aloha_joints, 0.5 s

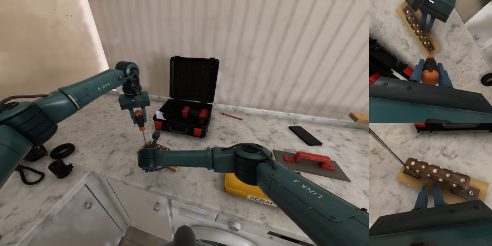R joints 69 -7 -97 70 -151 70 86, 539 135 34, 67 9 -74, 12 -99 -2, 15. L joints 90 24 -79 56 -96 98 -131, 604 196 197, 0 -1 -100, -29 96 -1, 33. Torso joints 493. Base. Head 0 35. Camera 116 0 528, 82 0 -58, 0 -100 0
[1.567, 0.420, -1.384, 0.979, -1.669, 1.713, -2.291, 0.30, 1.209, -0.125, -1.692, 1.229, -2.638, 1.230, 1.495, 0.13, 0.493, 0.000, 0.000, 0.000, 0.000, 0.619]

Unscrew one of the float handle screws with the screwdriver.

[1.554, 0.412, -1.403, 0.958, -1.663, 1.689, -2.847, 0.00, 1.200, -0.128, -1.694, 1.209, -2.630, 1.215, 1.488, 0.13, 0.493, 0.000, 0.000, 0.000, 0.003, 0.618]
